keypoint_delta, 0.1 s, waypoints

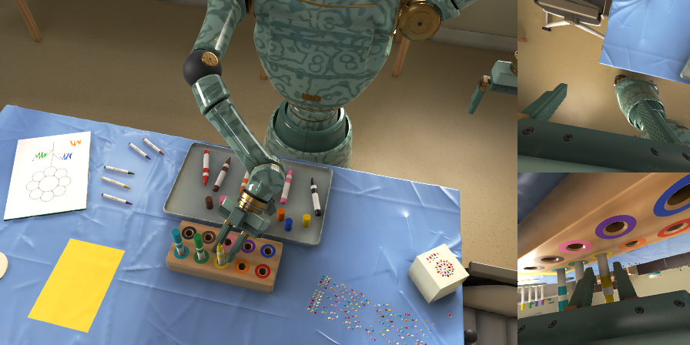R -76 965 488, -49 60 -63, 79 0 -61, 30. L 548 743 726, 0 100 0, -97 0 23, 110. Base. Camera 1046, 0 80 60, 100 -1 0

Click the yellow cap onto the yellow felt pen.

R522467526501512513491500503 L500500501501500499501499499 B500500500
